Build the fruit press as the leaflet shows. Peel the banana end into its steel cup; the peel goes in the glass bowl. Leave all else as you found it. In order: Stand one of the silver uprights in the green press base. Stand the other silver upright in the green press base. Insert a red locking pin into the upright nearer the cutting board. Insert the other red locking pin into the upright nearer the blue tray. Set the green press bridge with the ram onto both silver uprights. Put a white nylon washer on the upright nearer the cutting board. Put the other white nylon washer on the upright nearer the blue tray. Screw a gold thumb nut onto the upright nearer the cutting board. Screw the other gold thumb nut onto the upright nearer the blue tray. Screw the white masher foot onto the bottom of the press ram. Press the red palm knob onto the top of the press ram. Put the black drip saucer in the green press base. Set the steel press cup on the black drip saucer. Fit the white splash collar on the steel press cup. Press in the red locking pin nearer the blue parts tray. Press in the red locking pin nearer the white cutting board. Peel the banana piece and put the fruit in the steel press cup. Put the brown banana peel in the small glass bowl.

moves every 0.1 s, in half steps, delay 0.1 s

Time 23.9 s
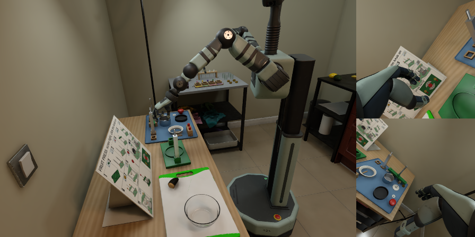C527 R528591614492599491400492499081t513490603i518589604m503590605r489590602e614536655 L468616483497599490599504509038t513486605i520435606m505435606r492466555e552529506

L450518565490512502500
L463512547493508503500
L482508524498504502500
hold
hold
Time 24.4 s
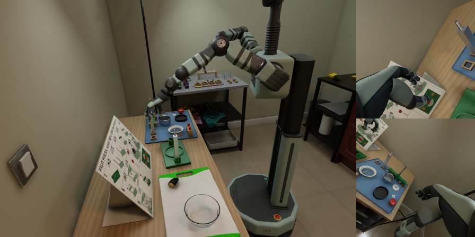C527 R528591614492599491400492499081t513490603i518589604m503590605r489590602e614536655 L459619493495599486600505503038t513486605i520435606m505435606r492466555e548536510

hold
hold
B500500499
B503498490
B507495475
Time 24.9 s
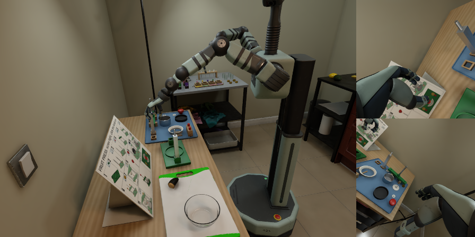C527 R529591614492599491400491500081t513490603i518589604m503590605r489590602e615536656 L459619494495599486600505502038t513486605i520435606m505435606r492466555e548536511

B511493462
B512493461
L501498504 B508495473
hold
hold
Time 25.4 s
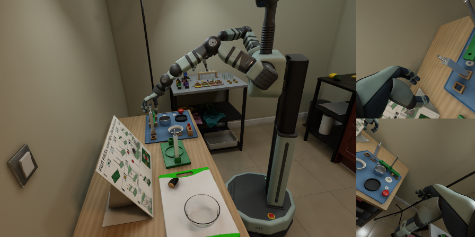C527 R533592630491599491401492511081t513490603i518589604m503590605r489590602e623536661 L451619518494599486600505492038t513486605i520435606m505435606r492466555e542536523

hold
hold
hold
hold
hold
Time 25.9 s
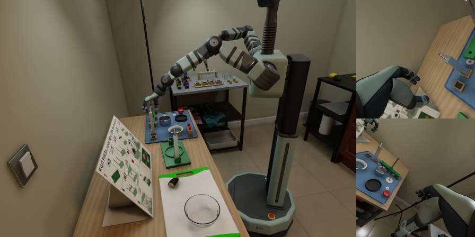C527 R533591628491599492401492510081t513490603i518589604m503590605r489590602e623536660 L452619515494599486600505492038t513486605i520435606m505435606r492466555e542536523

hold
hold
hold
L497500522504494499500
L490502551511488496500
